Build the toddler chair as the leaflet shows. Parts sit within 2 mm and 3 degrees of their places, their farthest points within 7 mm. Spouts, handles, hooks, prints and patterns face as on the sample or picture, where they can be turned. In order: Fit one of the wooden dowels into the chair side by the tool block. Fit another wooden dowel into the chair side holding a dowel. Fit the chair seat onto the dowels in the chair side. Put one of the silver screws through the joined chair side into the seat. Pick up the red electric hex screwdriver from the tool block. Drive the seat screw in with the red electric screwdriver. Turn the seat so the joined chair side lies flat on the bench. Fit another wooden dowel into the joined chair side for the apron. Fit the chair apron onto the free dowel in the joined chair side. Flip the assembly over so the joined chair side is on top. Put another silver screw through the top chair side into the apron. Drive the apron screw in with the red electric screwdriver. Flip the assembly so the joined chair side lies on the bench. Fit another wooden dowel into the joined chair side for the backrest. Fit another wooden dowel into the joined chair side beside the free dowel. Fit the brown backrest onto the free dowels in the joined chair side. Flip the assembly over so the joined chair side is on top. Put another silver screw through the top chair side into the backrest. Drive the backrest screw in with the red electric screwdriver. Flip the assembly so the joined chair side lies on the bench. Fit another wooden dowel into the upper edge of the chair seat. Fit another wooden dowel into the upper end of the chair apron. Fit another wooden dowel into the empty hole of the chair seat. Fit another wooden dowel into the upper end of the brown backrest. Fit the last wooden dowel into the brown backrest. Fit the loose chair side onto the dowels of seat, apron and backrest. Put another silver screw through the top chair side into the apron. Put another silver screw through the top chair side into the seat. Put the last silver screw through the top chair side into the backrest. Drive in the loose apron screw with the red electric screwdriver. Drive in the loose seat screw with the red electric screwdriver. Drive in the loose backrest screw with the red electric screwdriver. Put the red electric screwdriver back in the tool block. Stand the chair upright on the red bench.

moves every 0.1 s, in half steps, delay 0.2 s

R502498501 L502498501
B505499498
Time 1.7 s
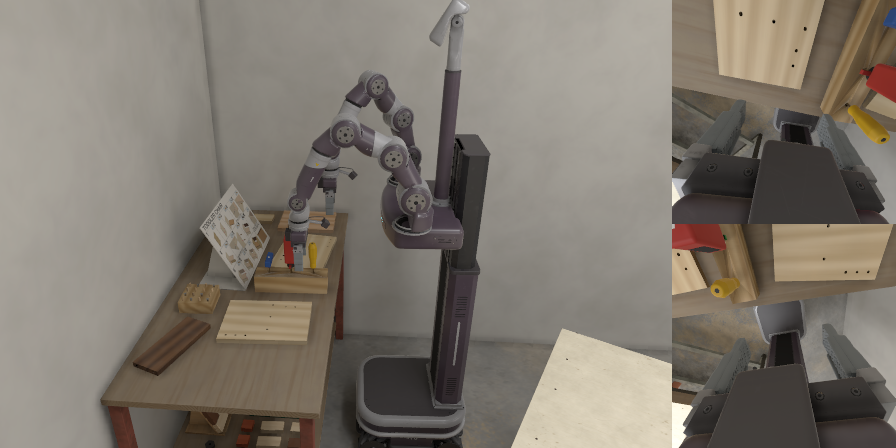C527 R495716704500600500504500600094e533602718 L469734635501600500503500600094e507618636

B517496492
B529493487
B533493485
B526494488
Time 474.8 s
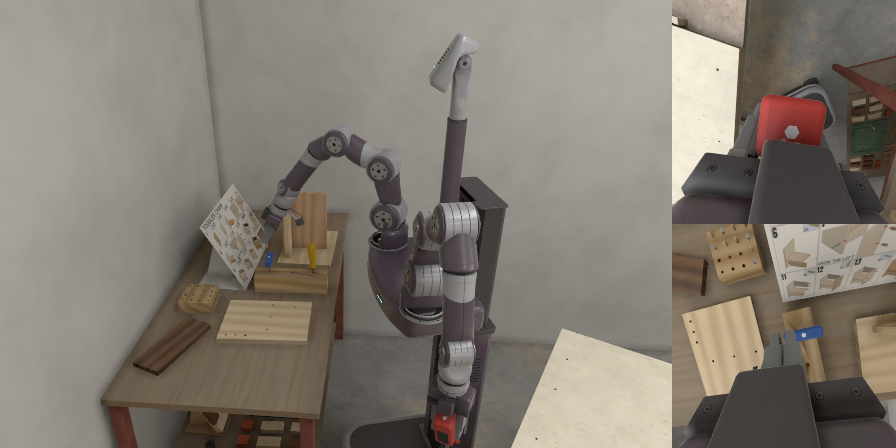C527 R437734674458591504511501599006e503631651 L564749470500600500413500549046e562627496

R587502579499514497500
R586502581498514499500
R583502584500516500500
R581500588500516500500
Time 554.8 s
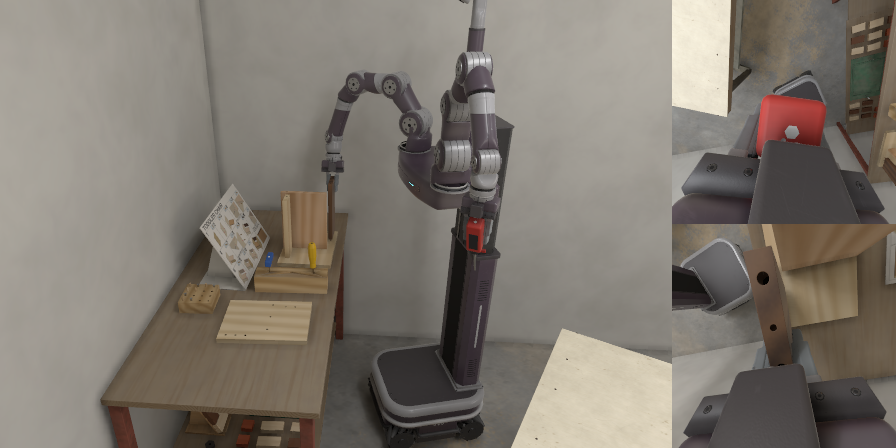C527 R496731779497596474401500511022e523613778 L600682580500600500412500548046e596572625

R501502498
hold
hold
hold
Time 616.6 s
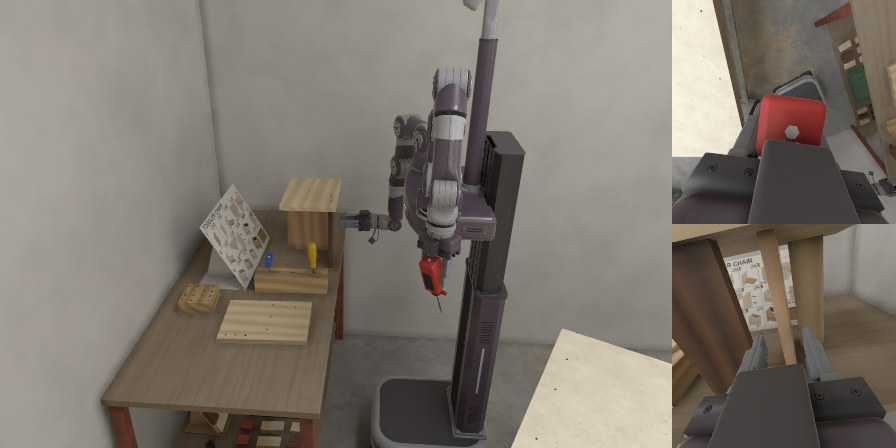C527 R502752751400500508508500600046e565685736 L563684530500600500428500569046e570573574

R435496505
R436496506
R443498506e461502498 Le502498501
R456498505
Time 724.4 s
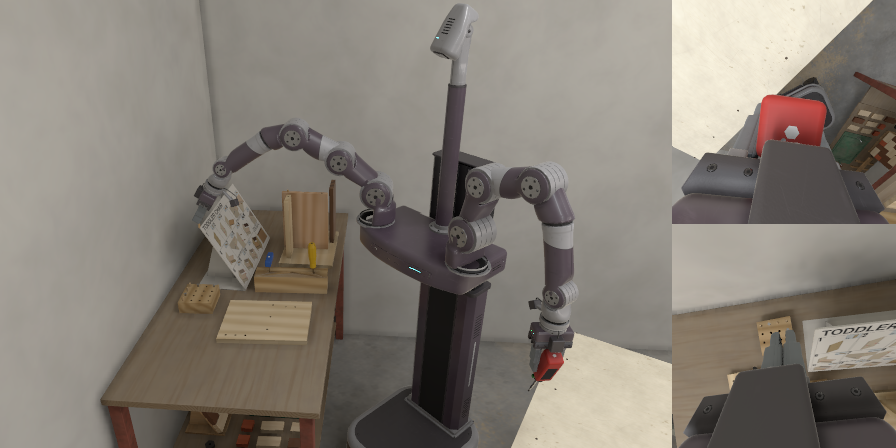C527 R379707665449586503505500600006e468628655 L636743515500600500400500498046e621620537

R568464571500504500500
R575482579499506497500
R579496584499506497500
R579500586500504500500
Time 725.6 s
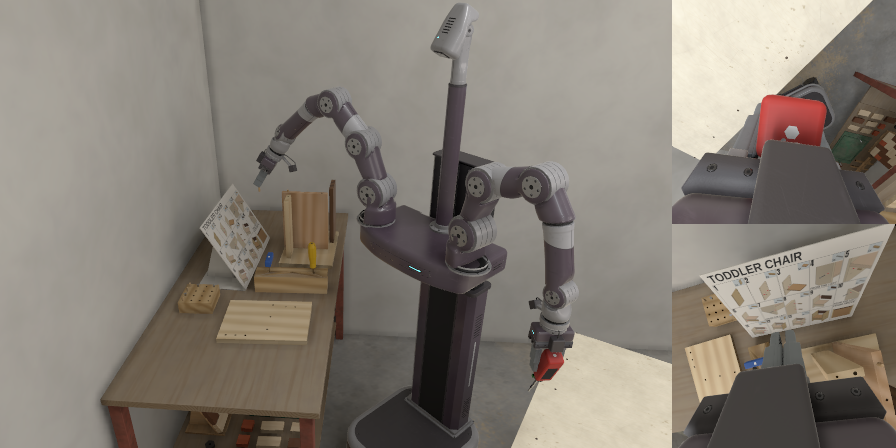C527 R427696716450586508516500599006e499607674 L636743515500600500400500498046e621620536

R575524579501504498500e526512541
R563530568501506498500e518516538
R549534552e512518537
R531530533e507516526
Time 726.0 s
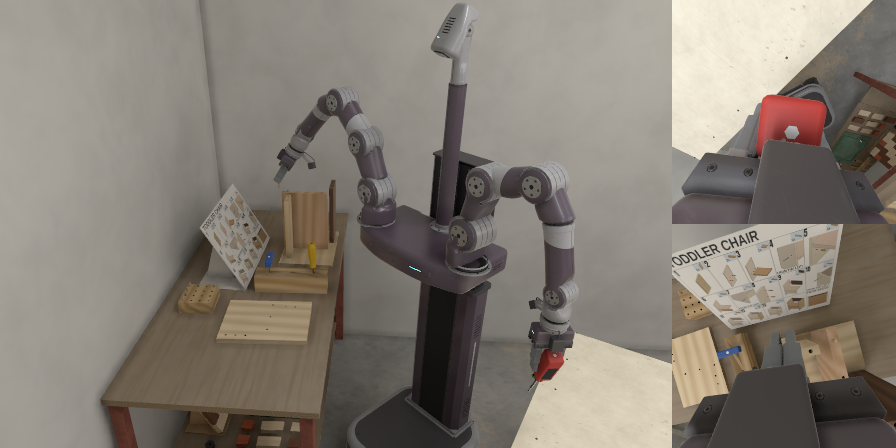C527 R444700733450586509519500598006e505608682 L636743515500600500400500498046e621620536

R515522517e502512516
Re500506507
R500502500
hold
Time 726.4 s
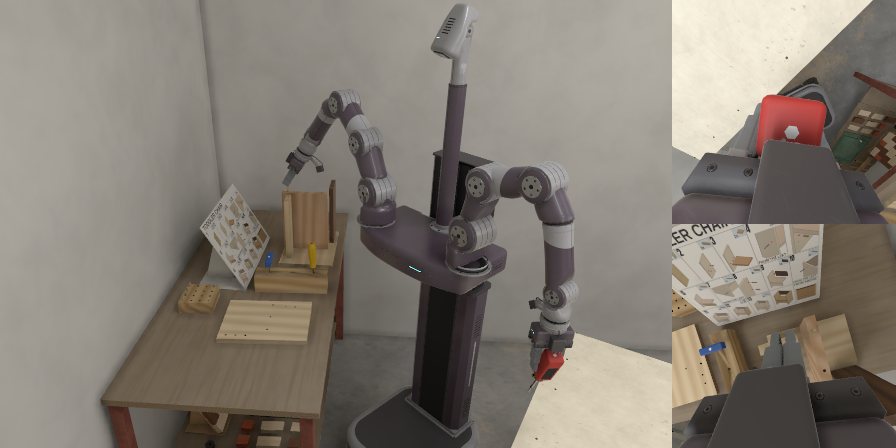C527 R450706739451586510520500598006e507611688 L636743515500600500400500498046e621620536

hold
R500500500
hold
R500502500
R498506499
R498512499499502497500
R497520501499500494500
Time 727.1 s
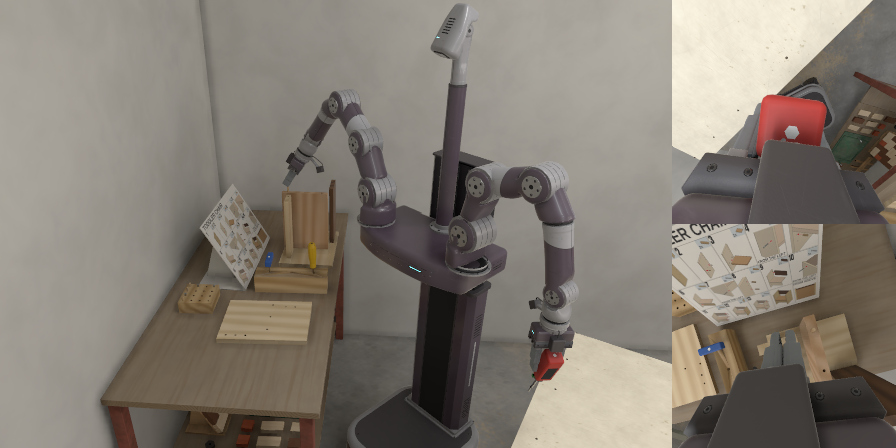C527 R450706739451586510521500598006e506612689 L636743515500600500400500498046e621620536

R497520501499500494500
R500516500
R500508500
R498502499498500499500
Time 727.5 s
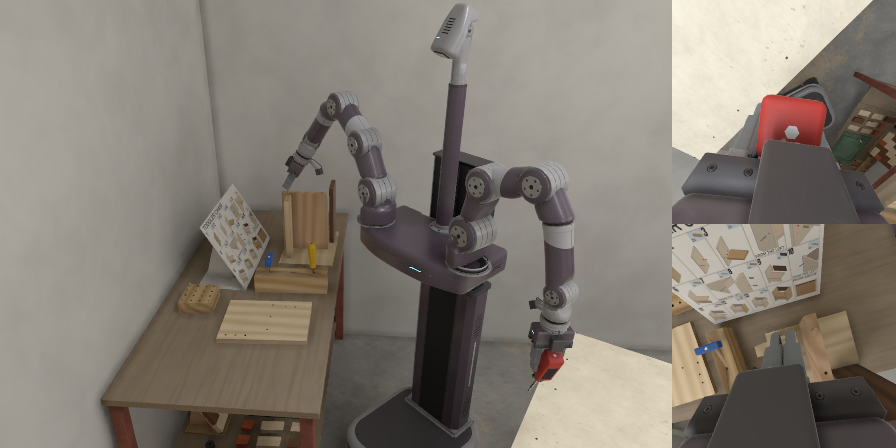C527 R450710739453588510521500598006e505614690 L636743515500600500400500498046e621620536

R499500497
hold
hold
hold
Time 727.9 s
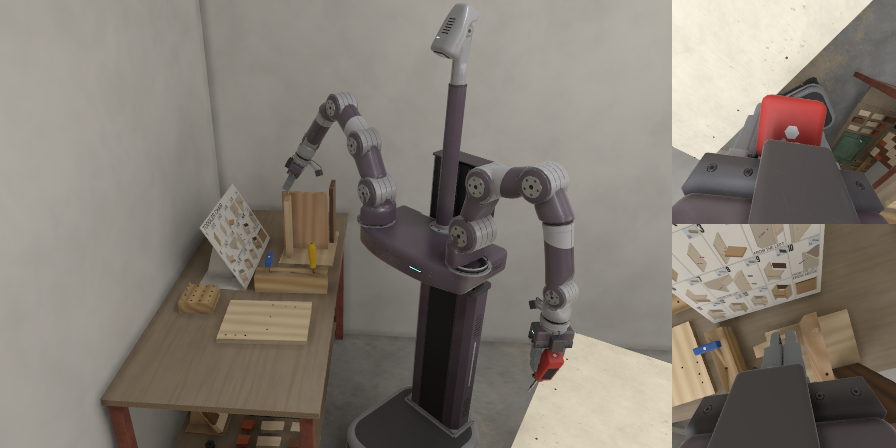C527 R450711739454588509521501598006e504614691 L636743515500600500400500498046e621620536

hold
R497500498
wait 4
R500500500
hold
R503500499
hold
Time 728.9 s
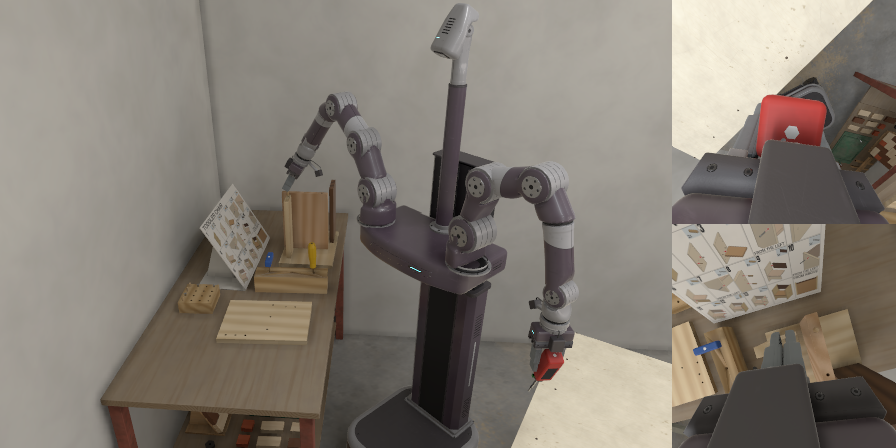C527 R449712739454588509521501598006e504614691 L636743515500600500400500498046e621620536

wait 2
R498500499
R497502501
R497506501
R498508499
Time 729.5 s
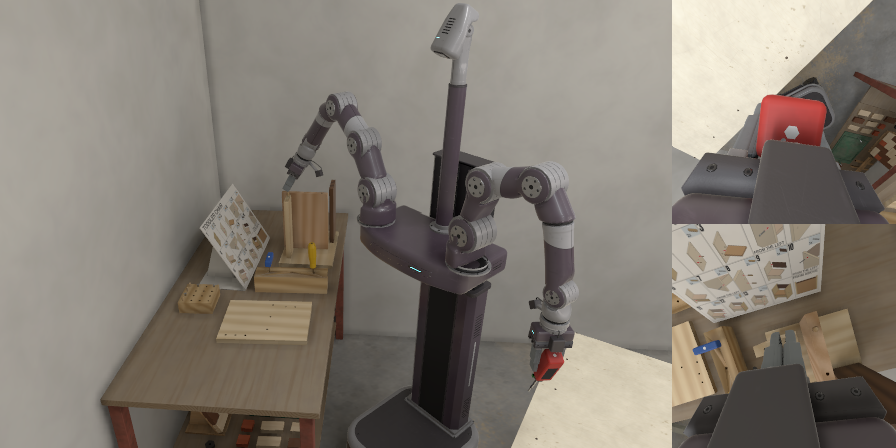C527 R450712739454588509521501598006e504615691 L636743515500600500400500498046e621620536

R498510499
R498510499
R498508499
hold
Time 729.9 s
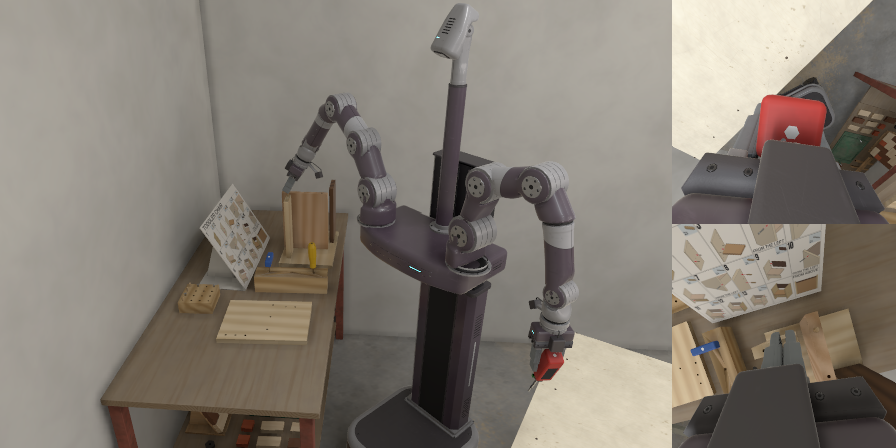C527 R450714739454588509521501598006e504616692 L636743515500600500400500498046e621620536

hold
R497504501
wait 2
R498504499
R498506499
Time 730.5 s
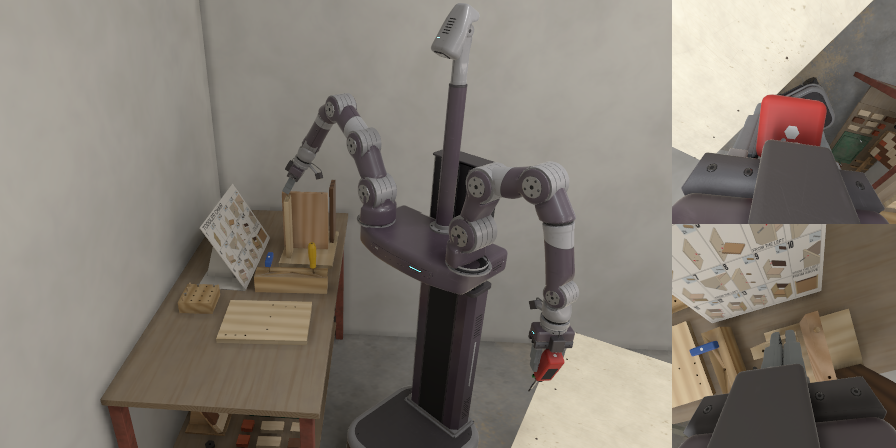C527 R449714739454588509521501598006e503616692 L636743515500600500400500498046e621620536

R497510501
R497514501
R497516501
R496518499
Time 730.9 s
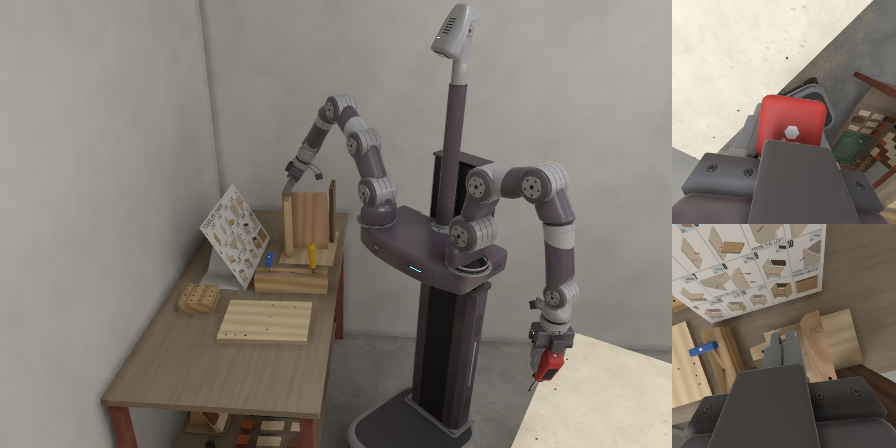C527 R449715739454588509521501598006e503617692 L636743515500600500400500498046e621620536

R494516501
hold
R496510499
hold
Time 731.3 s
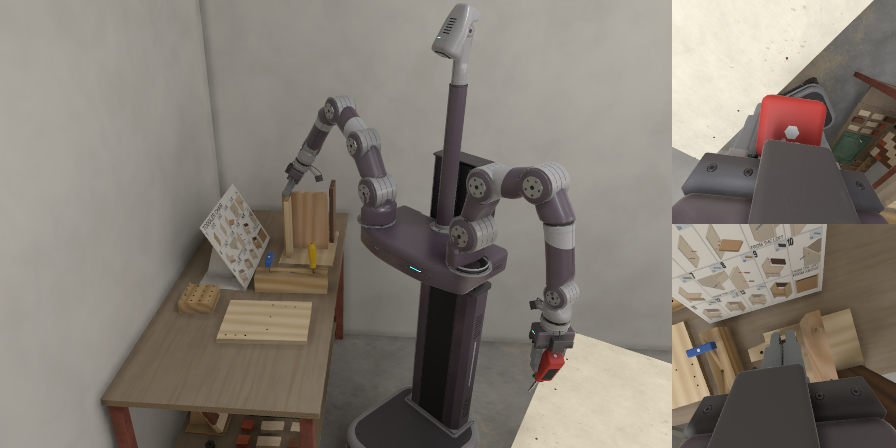C527 R449717739454588509521501598006e503618693 L636743515500600500400500498046e621620536

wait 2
R496506499500500500514
R497502498
R498500499
hold
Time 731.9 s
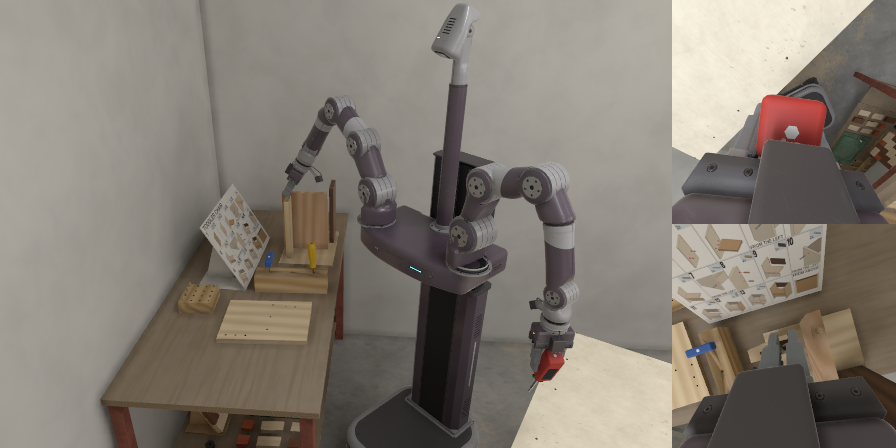C527 R449718739454588509521501598020e503618693 L636743515500600500400500498046e621620536

R501496498
hold
hold
R498494499
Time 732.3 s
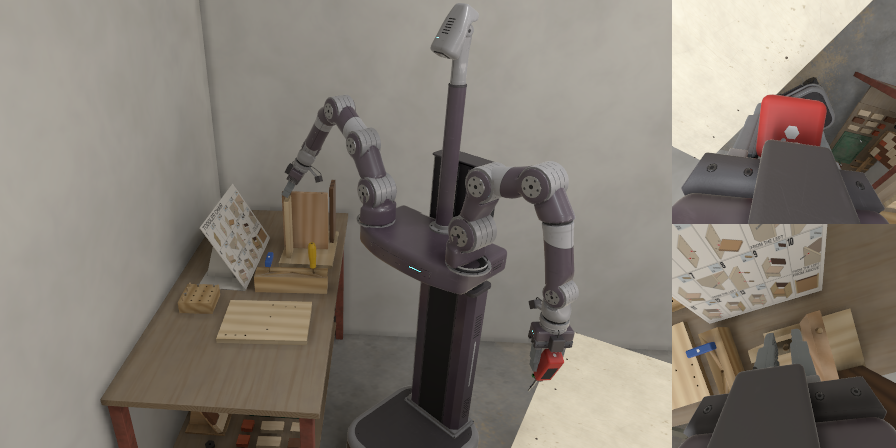C527 R449717739454588509521501598020e503618693 L636743515500600500400500498046e621620536

R498490499
R501484498
R504480498
R506482499
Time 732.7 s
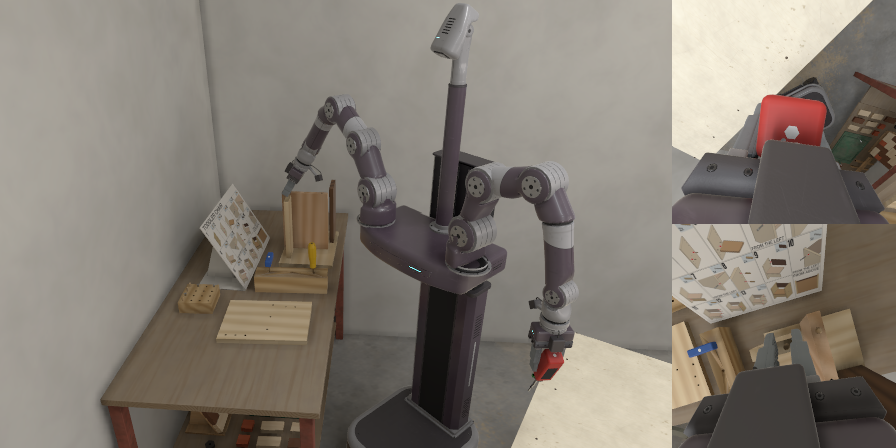C527 R449716739454588509521501598020e503617693 L636743515500600500400500498046e621620536

R507488500
R507494500
hold
R501500498
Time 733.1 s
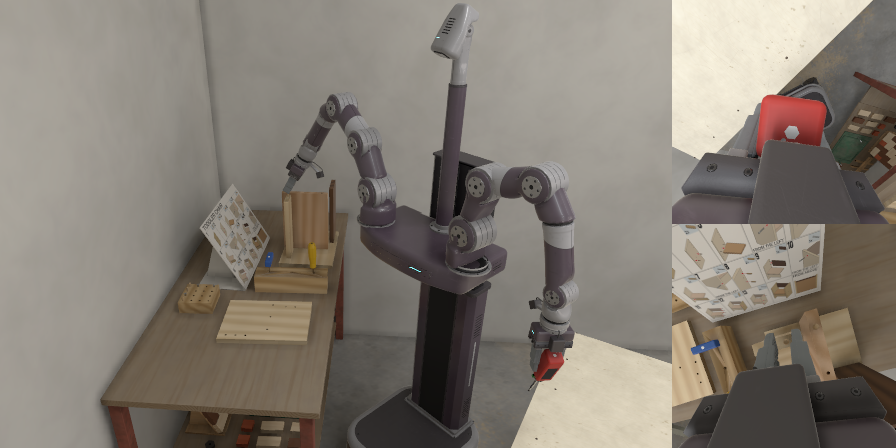C527 R451713739454588509521501598020e504615691 L636743515500600500400500498046e621620536

hold
hold
R500498500500500500480
hold
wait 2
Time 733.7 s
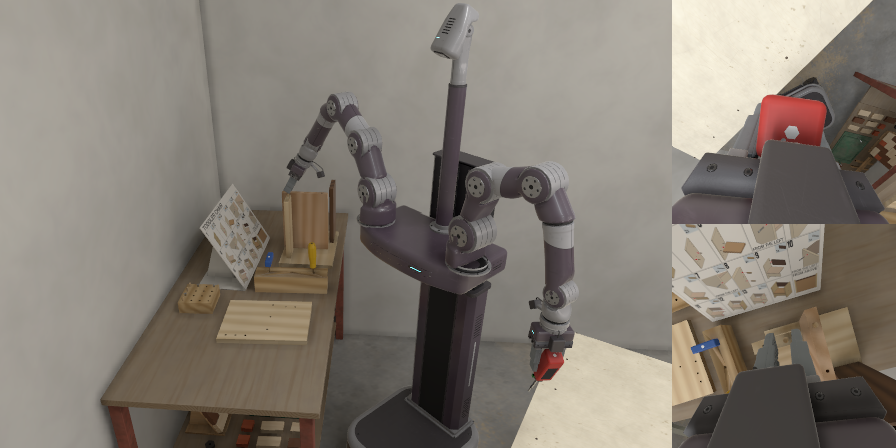C527 R451713739454588509521501598015e505615691 L636743515500600500400500498046e621620536

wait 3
R498502499
R498506499
R498510499
R500512500
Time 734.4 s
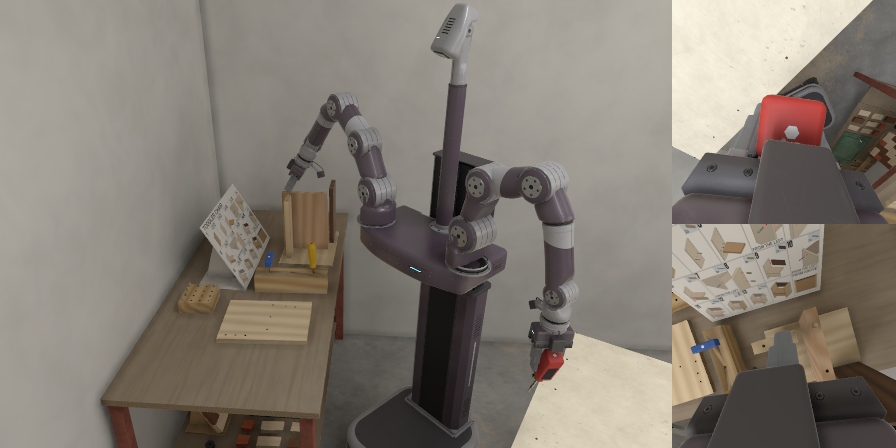C527 R451713739454588509521501598000e505615691 L636743515500600500400500498046e621620536

R500514500
R497514501
R497516501
R496522499
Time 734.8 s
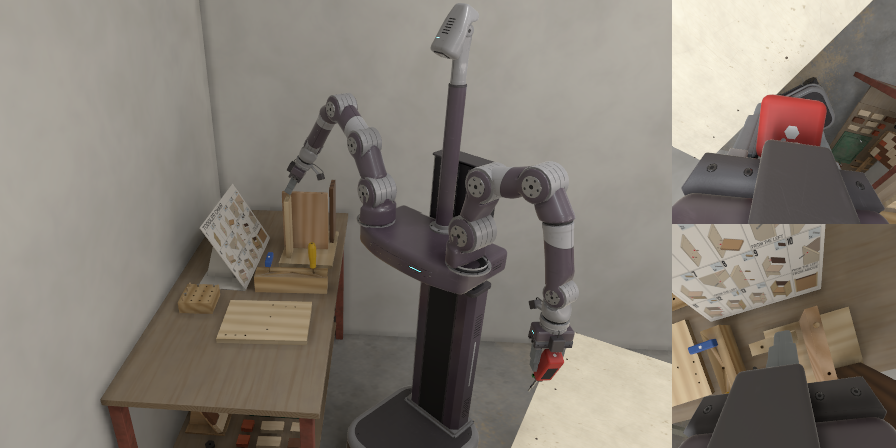C527 R451715739454588509521501598000e504616692 L636743515500600500400500498046e621620536

R496524499
R496526499
R494528501
R493530500
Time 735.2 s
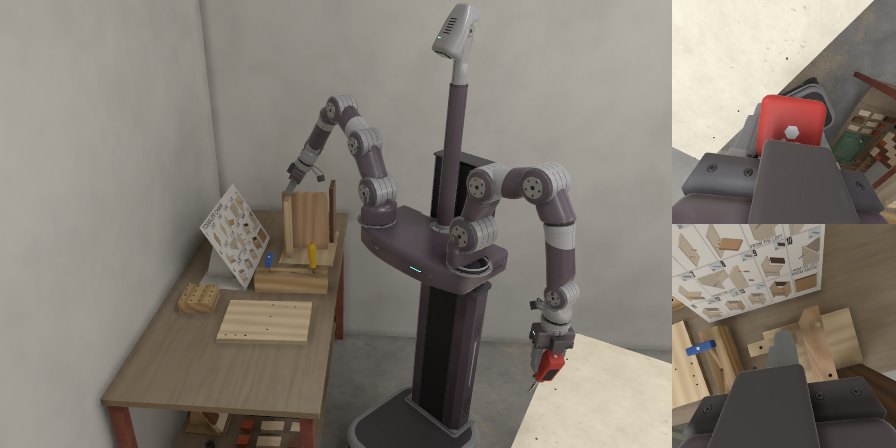C527 R451716739453588510521500598000e504617693 L636743515500600500400500498046e621620536

hold
hold
R496524499 L496480502
R496516499 L496468502
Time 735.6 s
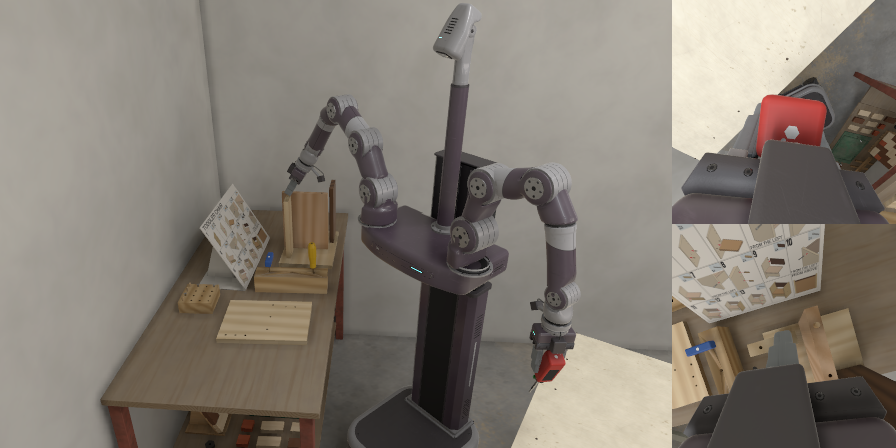C527 R451716739452587510521500598000e504618693 L637743515500600500400500498046e621620536

R496502499 L497456501
R498480499 L499452497
R498450499 L499458497
R502426497 L501468496
